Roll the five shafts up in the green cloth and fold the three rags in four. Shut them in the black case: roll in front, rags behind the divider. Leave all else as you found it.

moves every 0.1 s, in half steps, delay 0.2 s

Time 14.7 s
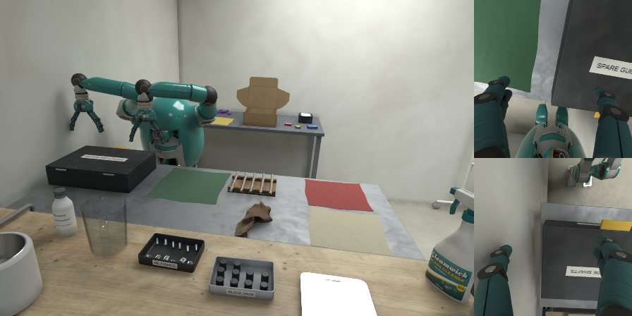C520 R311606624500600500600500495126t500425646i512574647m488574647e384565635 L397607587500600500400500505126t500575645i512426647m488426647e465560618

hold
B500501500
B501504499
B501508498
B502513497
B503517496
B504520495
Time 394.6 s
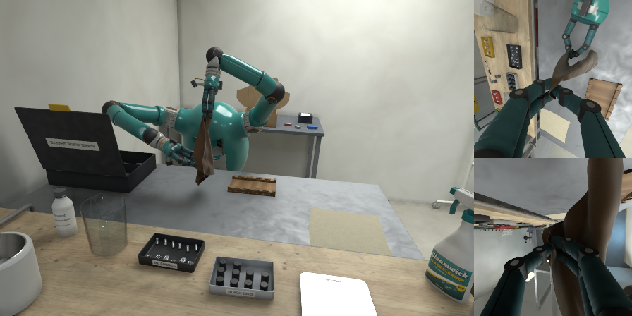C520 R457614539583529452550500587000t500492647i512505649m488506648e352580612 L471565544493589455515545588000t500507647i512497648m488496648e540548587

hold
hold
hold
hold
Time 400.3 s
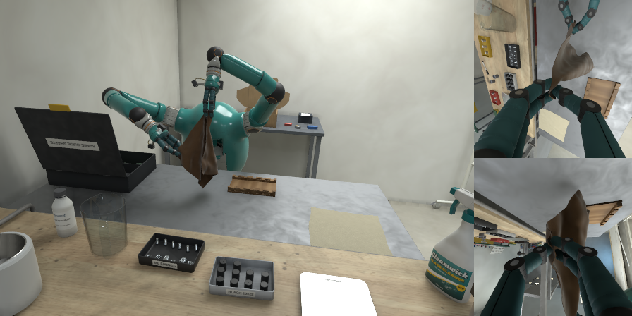C520 R438604544574558465539507592000t500493647i512505648m488506647e349564624 L472565544492590457516543589000t500507647i512497648m488496648e540548586

R470468511500494526500e514464515 L502512496504502502500
R472468509500494526500 L505512496504502502500
R476470508499494528500 L503512498504500502500
R479472506499496528500 L502512496505500503500
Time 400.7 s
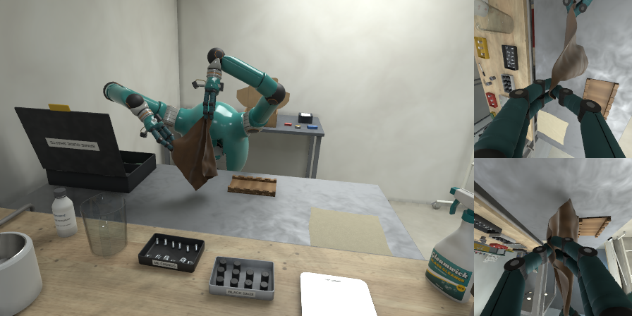C520 R431598547563570468533513594000t500493647i512505648m488506647e351557627 L472568544491591460516541590000t500507647i512497648m488496648e541550585

R484472502500496526500e517486492 L503514495505502503500
R486472501500494526500e516494485 L502516493505502503500
R487474500501494527500e519492482 L502520493504502502500
R488472501499494528500e522490483 L502522493504502502500
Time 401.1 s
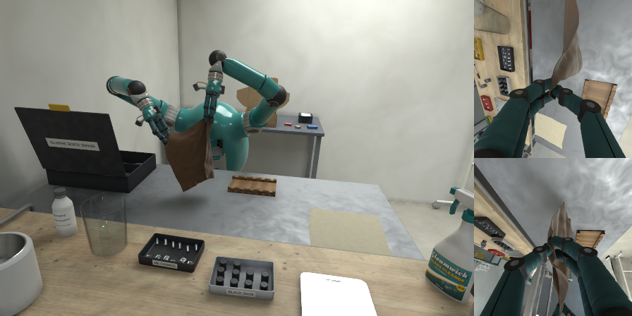C520 R426592548549581470526520595000t500493647i512505648m488506647e355553626 L473570543489592463516538591000t500507647i512497648m488496648e542552584

R493474501498496527500e523490484 L503522490505502503500
R494480499497500525500e525492483 L501524489505502503500
R495480497497502525500e526490482 L500526487505502503500
R495482494498504527500e531490478 L498530484505502503500
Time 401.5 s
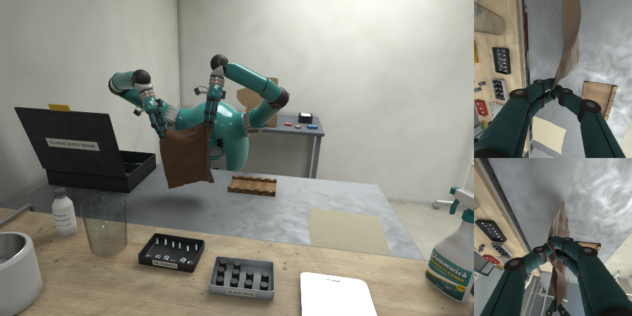C520 R423586548533590471518525595000t500493647i512505648m488506647e360551622 L473575541486593467516535592000t500507647i512497648m488496648e544555583

R497486490497506525500e533492477 L498530481505502503500
R497492487497508522500 L498530481505500503500
R498494491498506514500 L499516488
L499504496501500502500
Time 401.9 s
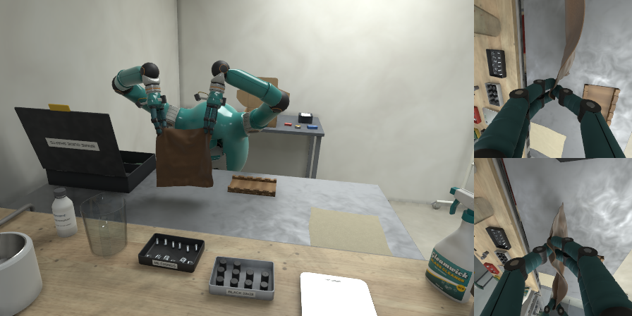C520 R422583546515594468516530594000t500493647i512505648m488506647e366549618 L473581538484594471517532593000t500507647i512497648m488496648e545558581

hold
hold
hold
hold
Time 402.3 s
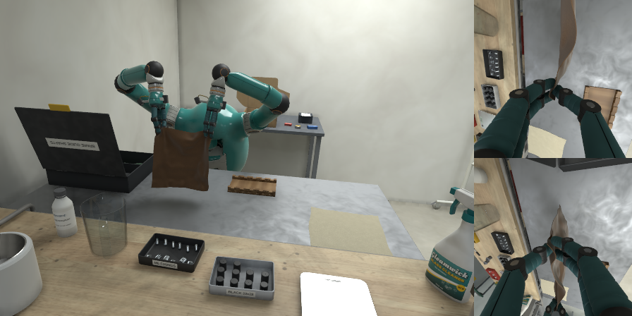C520 R422583546510594467517531594000t500493647i512505648m488506647e368548618 L472583537483594472516531594000t500507647i512497648m488496648e545559581

hold
hold
hold
hold
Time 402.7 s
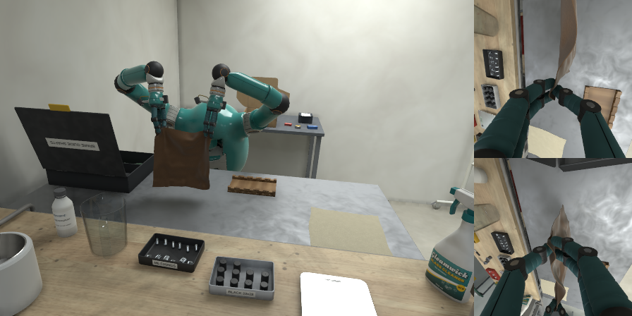C520 R422583546510594467517531594000t500493647i512505648m488506647e368548618 L472583537483594472516531594000t500507647i512497648m488496648e545559581

hold
hold
hold
hold
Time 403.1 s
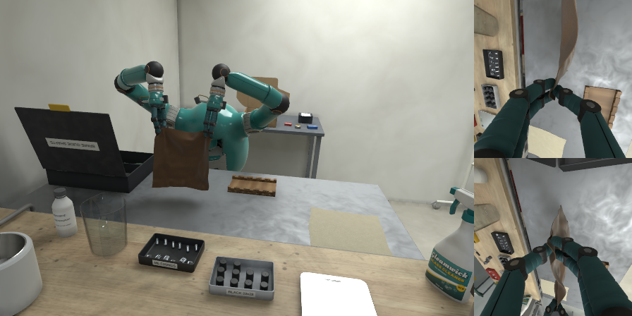C520 R422583546510594467517531594000t500493647i512505648m488506647e368548618 L472583537483594472516531594000t500507647i512497648m488496648e545559581

hold
hold
hold
hold
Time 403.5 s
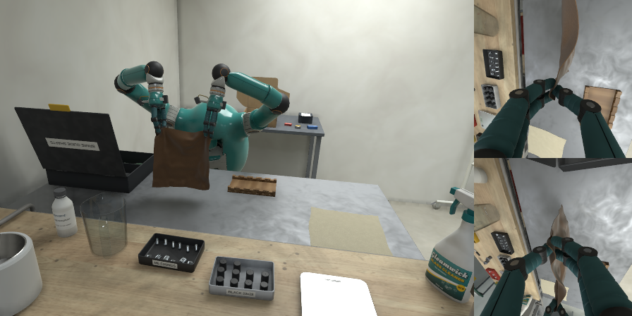C520 R422583546510594467517531594000t500493647i512505648m488506647e368548618 L472583537483594472516531594000t500507647i512497648m488496648e545559581

hold
hold
hold
hold
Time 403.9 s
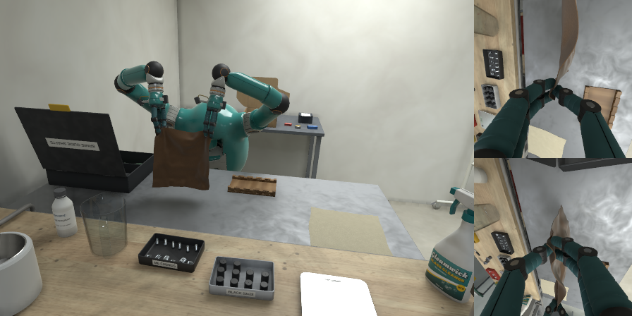C520 R422583546510594467517531594000t500493647i512505648m488506647e368548618 L472583537483594472516531594000t500507647i512497648m488496648e545559581

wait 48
R501510507497500502500 L503512508497500500500
R498522514492500503500e479512506 L505524516493500498500
R498526520492500503500e472520504 L506528521492500499500e527504509
R497528522494500502500 L506530521493500501500e527502509
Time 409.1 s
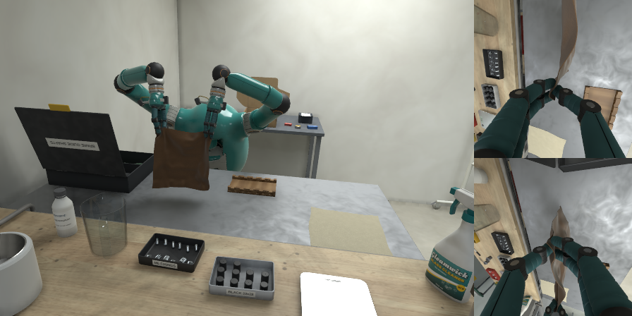C520 R422585547509593465516533593000t500493647i512505648m488506647e365549618 L473585538483594470516533593000t500507647i512497648m488496648e547560581

R501530524494500502500 L506530523494500499500
R505532526 L507532528496500501500
R505532529497500500500 L505532529
R505532532497500500500 L505534529497500500500
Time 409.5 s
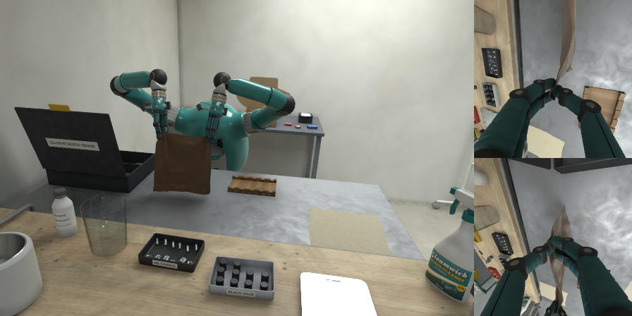C520 R422591552507592461516537591000t500493647i512505648m488506647e361552620 L474592543483592465516538591000t500507647i512497648m488496648e553561583

R505532532 L503532530
R505532529 L505530532
R505532529 L506532531
R506532531 L505532529
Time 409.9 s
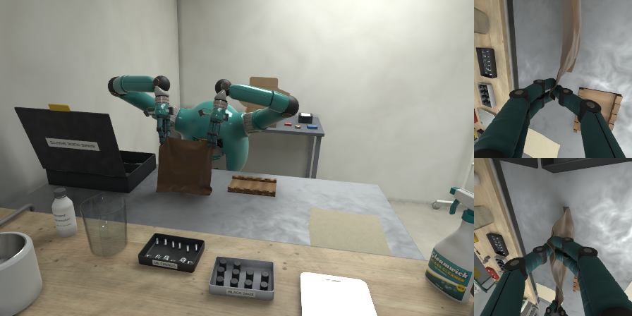C520 R423598559507591460516539591000t500493647i512505648m488506647e357554623 L475599550483592464516539591000t500507647i512497648m488496648e557563584

R505530532 L505530529
R503530530 L506530531503500500500
R505530529503500500500 L506530531
R505530529 L505530529503500500500
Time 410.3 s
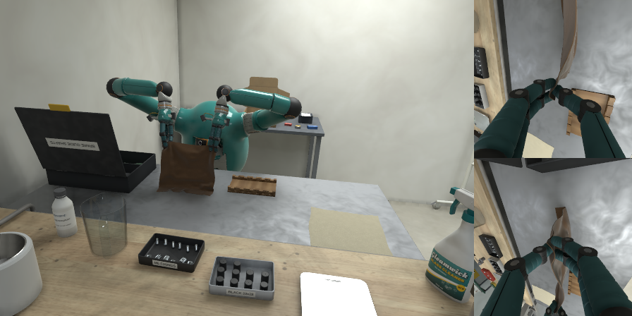C520 R424605565507591460516539591000t500493647i512505648m488506647e354555624 L477605556483592464516538591000t500507647i512497648m488496648e560565584

R505530529503500500500 L504530528
R505528529504500499500 L505530529504500499500
R504528528 L505528529506500498500e505500503
R504528528506500498500e497500505 L504528528506500498500
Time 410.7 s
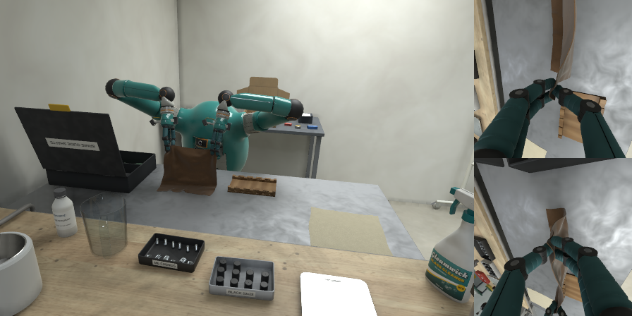C520 R425611572507592462516537592000t500493647i512505648m488506647e353556625 L478612563483592466516537592000t500507647i512497648m488496648e562567585

R505528529507500499500 L504528528507500499500
R505528529507500499500 L504528528507500499500
R505528526509500498500 L505528526509500498500
R504526525510500497500 L504526525509500498500
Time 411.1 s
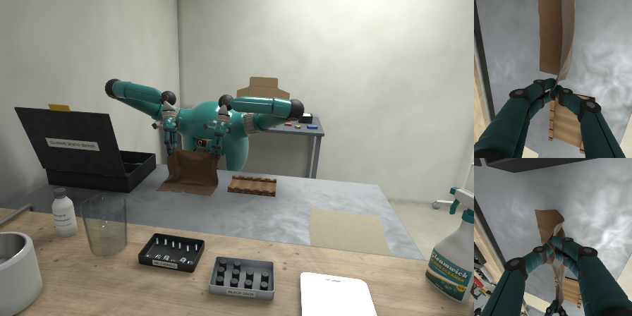C520 R426618578508594466516533593000t500493647i512505648m488506647e353557625 L479618569484594470516532593000t500507647i512497648m488496648e563567585

R504524525509500498500 L503524526509500498500
R504522528510500500500 L504522528512500499500
R504522528512500499500 L505522526512500499500
R504522525513500497500 L504520525513500497500
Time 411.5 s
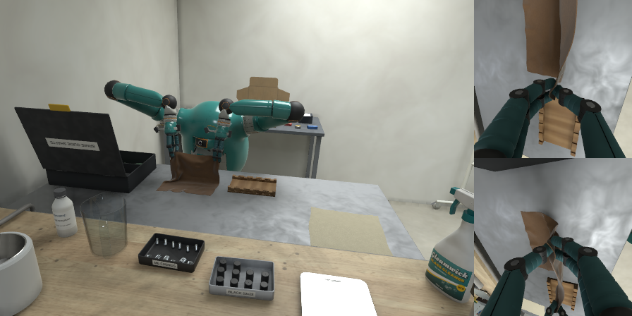C520 R427623584509596472516526595000t500493647i512505648m488506647e352558624 L480623575486596477517525595000t500507647i512497648m488496648e563569584

R504520525516500498500 L504520525515500496500
R504518525516500498500 L504520525516500498500
R504516522513500497500 L504516522514500499500
R504512518510500497500 L504512518510500500500
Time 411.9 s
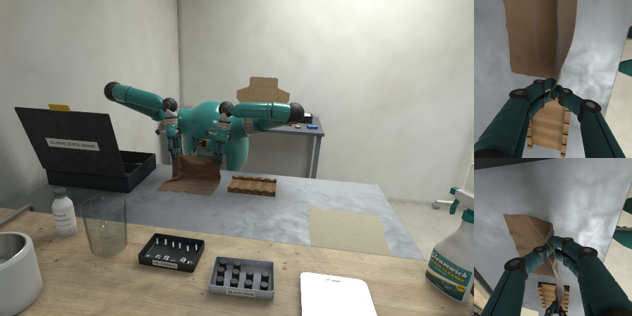C520 R428627589511598483517515597000t500493647i512505648m488506647e352560623 L481628581487598487517515597000t500507647i512497648m488496648e563571583

R503506510
R500502503503500500500 L500502503502500499500
hold
hold
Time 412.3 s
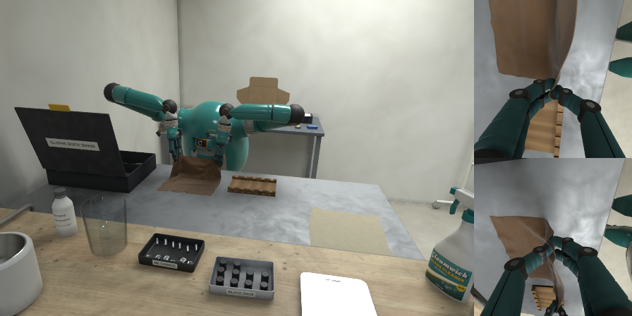C520 R429629592512598487517510598000t500493647i512505648m488506647e352561623 L481629583488599491517511598000t500507647i512497648m488496648e563571583

hold
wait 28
R495496491510500497500 L498496491512500499500
R492490481522500496500 L492492481523500497500e488502491
R489492473525500496500 L491492472525500496500
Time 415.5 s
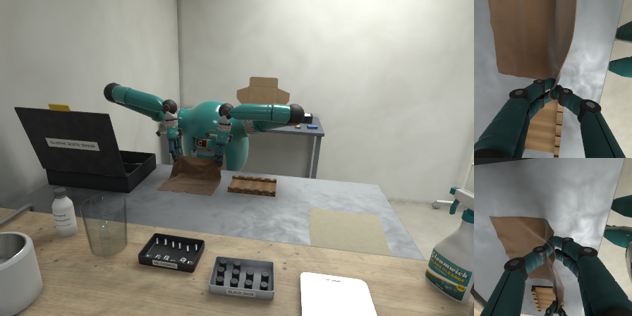C520 R429629592513599490517507598000t500493647i512505648m488506647e352561622 L481629583489599495517507598000t500507647i512497648m488496648e563572583

R489496470523500497500 L489494470522502496500
R488498466520500497500 L491498469520502497500
R489500463518500496500e512510480 L490500465518500496500
R488502461514500499500e512510480 L490504462515500496500
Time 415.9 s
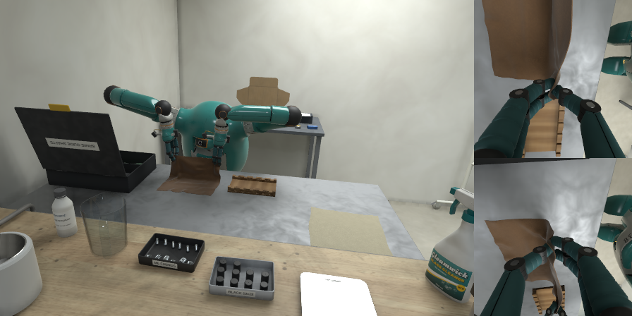C520 R426627585515598508517490598000t500493647i512505648m488506647e353564618 L479628577491599512518490598000t500507647i512496648m488496648e558573579

R488504461513500497500e516510478 L490504462513500497500
R490506462513500497500 L490504465514498499500
R490506465513500497500 L491506466513500497500
R491510466514500499500 L491512469513500497500
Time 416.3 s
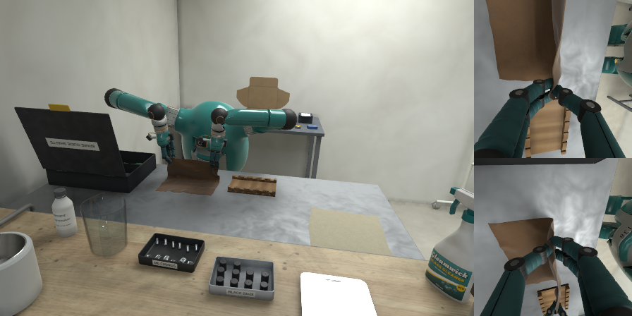C520 R424628577518597518517479596000t500493647i512505648m488505647e356566614 L477628569493597523517478596000t500507647i512496648m488496648e553576576

R490514467514500499500 L491514469513500497500
R490520467513500497500 L491518469514500499500
R491522469513500497500 L489520470514500499500
R493522472513500497500 L492522473513500497500
